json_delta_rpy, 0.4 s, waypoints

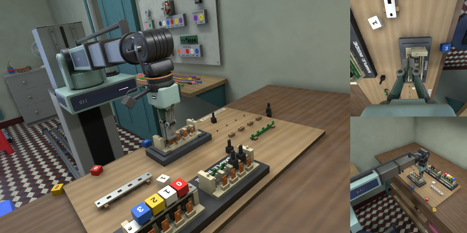R 738 -23 82, 0 0 -100, -100 0 0, 1. Base. Camera 1196 -319 352, -76 53 -38, 62 77 -15

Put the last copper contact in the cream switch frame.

{"arm": {"position": {"x": -0.1, "y": 0.2, "z": -12.4}, "rotation": {"roll": -0.1, "pitch": 0.0, "yaw": 0.0}, "grip": 0.00}, "base": {"forward": -0.1, "left": 0.0, "turn_left": 0.0}}
